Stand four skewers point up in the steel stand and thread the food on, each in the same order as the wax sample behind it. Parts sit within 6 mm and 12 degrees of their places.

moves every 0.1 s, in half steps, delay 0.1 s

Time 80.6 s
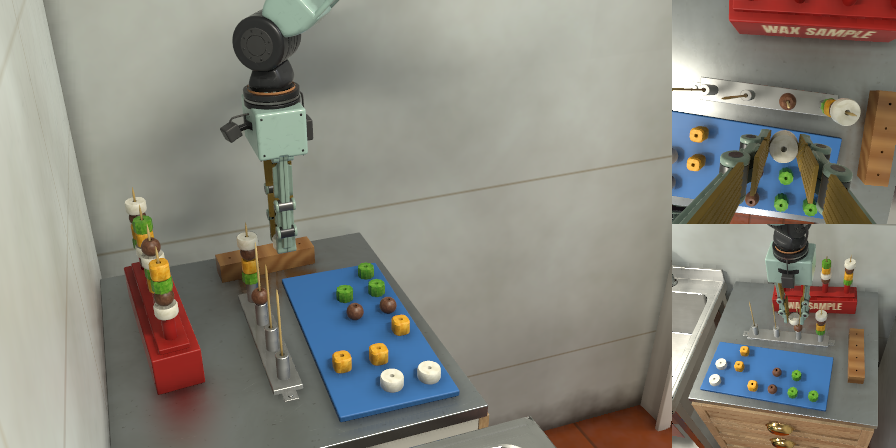C528 R467653527500600500470500595036e555495499

R482462495
R471452491
R458464486500498500500
R448486485
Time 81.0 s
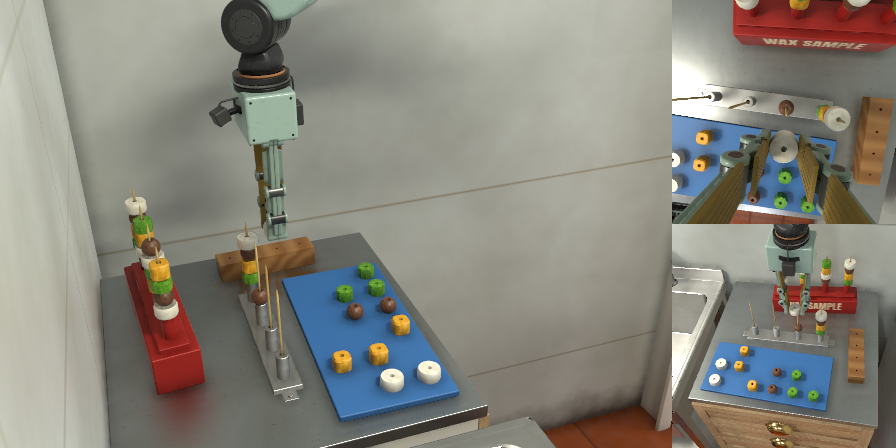C528 R463645526500600500470500595036e556494498

R457510488
R475524493
R490528498
R499530499
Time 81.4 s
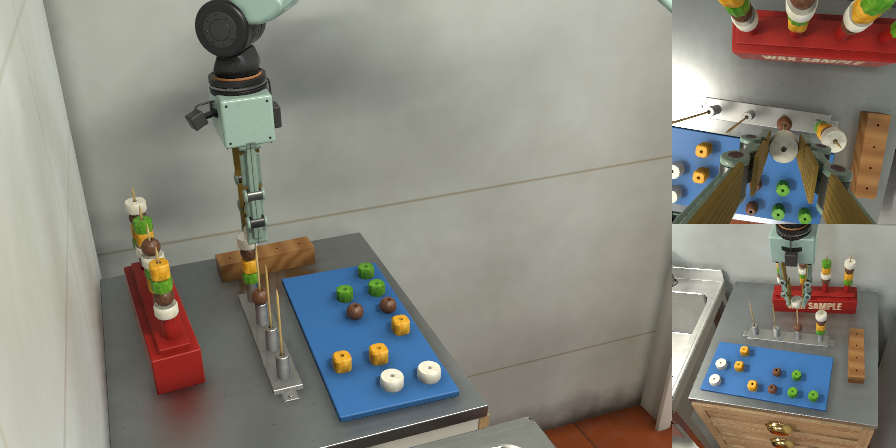C528 R456647523501600500469500595036e551499497

R500540500
R500552500
R499570501
R500582500
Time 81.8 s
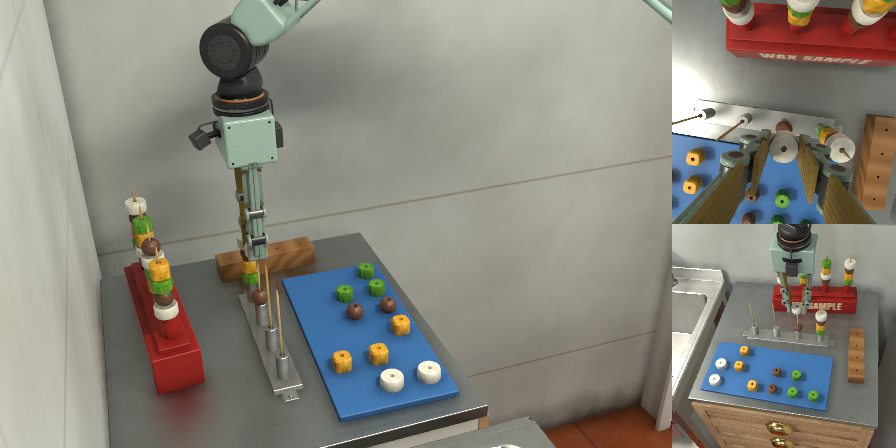C528 R455657523500600500470500595036e548503497

R500578500
R501562499
R501538499
R500522500501500501511
